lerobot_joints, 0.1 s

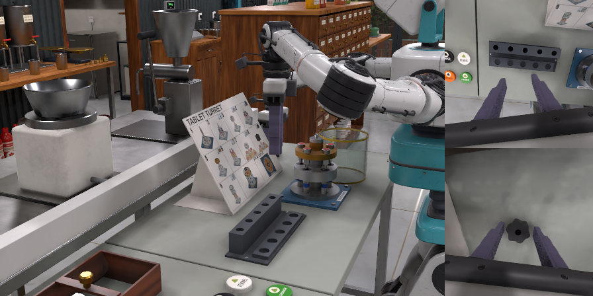R joints 86 30 -102 49 -83 77 -148, 611 -303 18, 0 0 -100, -24 -97 0, 62. L joints 124 71 -101 117 110 -103 63, 360 325 249, 0 0 -100, 26 -97 0, 54. Torso joints 343. Base. Camera -76 1468 614, 43 -85 -29, -89 -45 -2
{"right_j1.pos": 85.8, "right_j2.pos": 29.6, "right_j3.pos": -102.3, "right_j4.pos": 48.6, "right_j5.pos": -83.2, "right_j6.pos": 77.0, "right_j7.pos": -147.5, "right_grip.pos": 49, "left_j1.pos": 124.0, "left_j2.pos": 71.0, "left_j3.pos": -101.2, "left_j4.pos": 117.5, "left_j5.pos": 109.8, "left_j6.pos": -103.4, "left_j7.pos": 62.7, "left_grip.pos": 42, "t1.pos": 343.1, "forward.pos": 0.0, "left.pos": 0.0, "turn_left.pos": 0.0}

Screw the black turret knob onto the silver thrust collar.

{"right_j1.pos": 85.7, "right_j2.pos": 29.6, "right_j3.pos": -102.3, "right_j4.pos": 48.6, "right_j5.pos": -83.2, "right_j6.pos": 77.0, "right_j7.pos": -147.5, "right_grip.pos": 20, "left_j1.pos": 124.0, "left_j2.pos": 71.0, "left_j3.pos": -101.3, "left_j4.pos": 117.5, "left_j5.pos": 109.8, "left_j6.pos": -103.4, "left_j7.pos": 62.7, "left_grip.pos": 42, "t1.pos": 343.1, "forward.pos": 0.1, "left.pos": 0.0, "turn_left.pos": 0.0}
